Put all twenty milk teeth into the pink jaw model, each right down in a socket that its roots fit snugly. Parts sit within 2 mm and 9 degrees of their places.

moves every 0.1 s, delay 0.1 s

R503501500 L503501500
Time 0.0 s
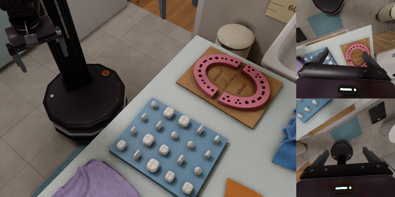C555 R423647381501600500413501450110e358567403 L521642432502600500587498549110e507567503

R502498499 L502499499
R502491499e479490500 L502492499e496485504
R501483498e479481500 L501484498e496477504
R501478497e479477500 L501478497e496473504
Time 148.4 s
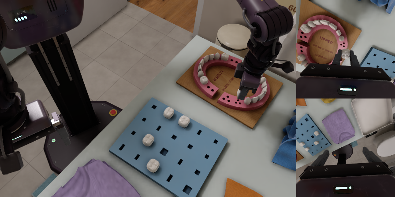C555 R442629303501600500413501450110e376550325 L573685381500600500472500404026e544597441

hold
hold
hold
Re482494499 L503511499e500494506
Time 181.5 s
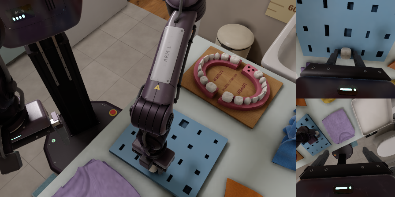C555 R442629303501600500413501450110e377549325 L500702325500600500583500444048e524604387

L501502499500500500460
L502502499500500500460
L501502499500500500468
L501502499
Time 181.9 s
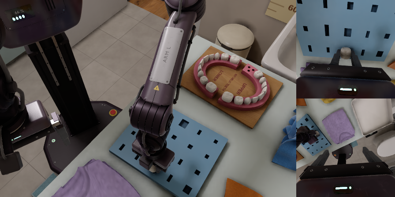C555 R442629303501600500413501450110e377549325 L500702324500600500583500444032e524604387

L501499499
L501493499
L501486498
L501478498
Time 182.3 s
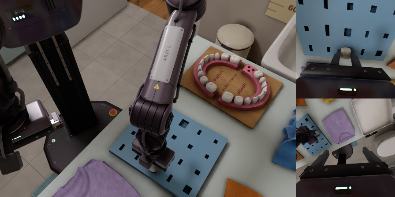C555 R442629303501600500413501450110e377549325 L500700324501600500583500444032e524603387

Re478498500 L504475501500502501500e502474501
L508476506500504501500e503467504
L514480513501508500500
L523486522501514500500
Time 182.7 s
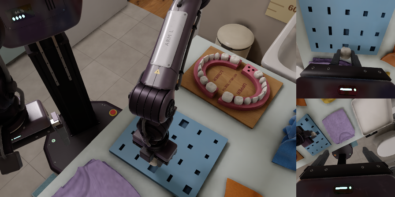C555 R442629303501600500413501450110e377549324 L501689325500600500581500441032e527594390

L533493530500519501500
L540499537500521501500
L543502541501523500500
L543502541501523500500
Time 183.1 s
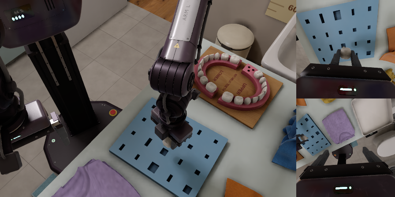C555 R442629303501600500413501450110e377549324 L514685339500600500563500422032e536589404

L543502541500523501500
L543502541500523501500
L542502542501523500500
L542502542501523500500
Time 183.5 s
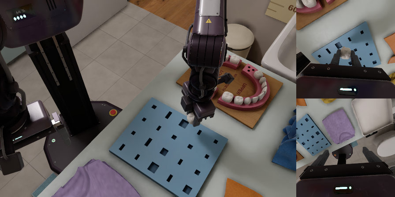C555 R442629303501600500413501450110e376549324 L533685358499600500531500405032e542588424

L543502541500523500500e502497546
L543502541500523500500e499497544
L544503541500523500500
L544504541500523500500
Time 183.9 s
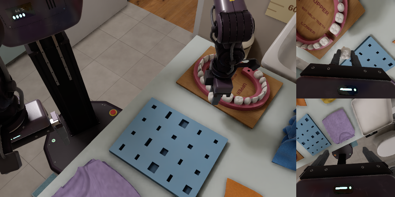C555 R442629303501600500413501450110e376548324 L551684378500600500496500400032e543588442

L544504541501523500500
L544504542501523500500
L544503541500523500500
L544503541500523500500
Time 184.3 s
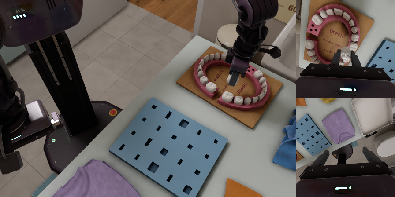C555 R442629303501600500413501450110e376549324 L570685397500600500462500408032e542592455

L541504539501522501500
L536505534501520501500
L529504526500516500500
L521504517500511500500
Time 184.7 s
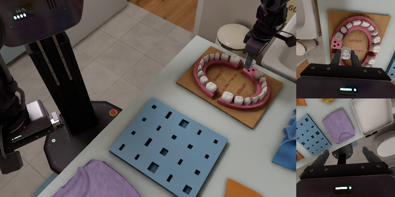C555 R442629303501600500413501450110e376549324 L587685414500600500434500425032e541593459

L514504509501506500500
L507503503
hold
hold
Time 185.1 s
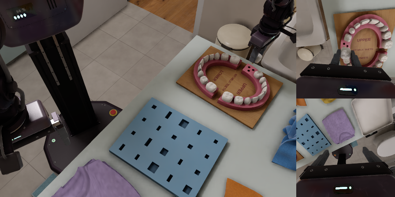C555 R442629303501600500413501450110e376549324 L593685420500600501425501433032e541593458

hold
L503512499
L504520499
L504524499
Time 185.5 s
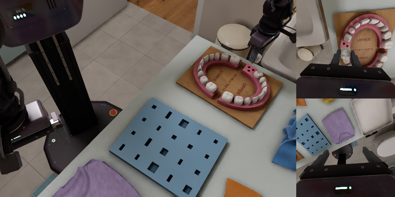C555 R442629303501600500413501450110e376549324 L592686420500600501426501433032e541594458

Re482497502 L504523499e496508516
L504520500
L504516501
L503514499
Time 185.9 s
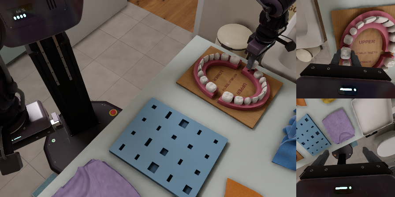C555 R442629302501600500413501450110e376549324 L593695420500600501426501433032e542597456

L502514500
L503512499
L503511499
hold
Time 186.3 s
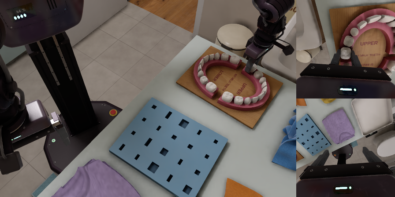C555 R442629303501600500413501450110e376549324 L592699420500600501426501433032e542598454

hold
L503505500500500500526
hold
hold
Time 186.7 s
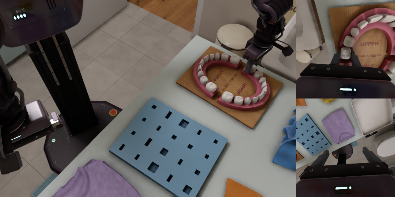C555 R442629303501600500413501450110e376549324 L592700420501600500426501433032e542598454

L503505500500499501500
hold
hold
L503503499
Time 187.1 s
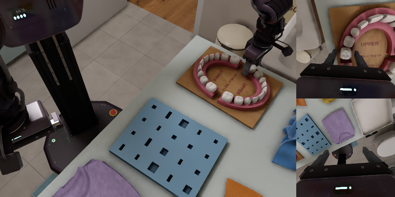C555 R442629303501600500413501450110e376549324 L592701420500600500426500433058e542598454

hold
Re481496502 Le495502521
hold
L504502501500500500500e494502521
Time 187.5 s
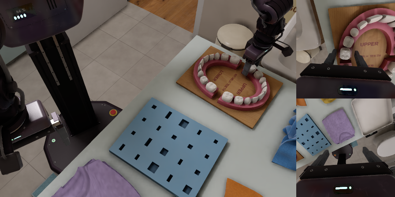C555 R442629303501600500413501450110e376549324 L592701420500600500426500433058e542599454

Le495502520
L504503500
Le494499518
hold
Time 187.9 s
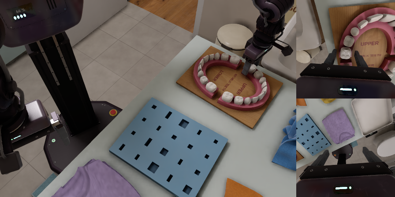C555 R442629303501600500413501450110e376548324 L592700420501600500426501433058e541602456

L504503500e494500518
Le495501518
hold
L505502497e496496515
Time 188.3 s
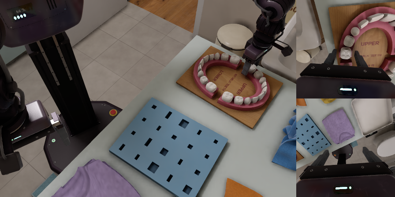C555 R442629303501600500413501450110e376549324 L592701420500600500426500433058e541606457

Le495498516
L505503498
L507502498e496496515
Le495499516
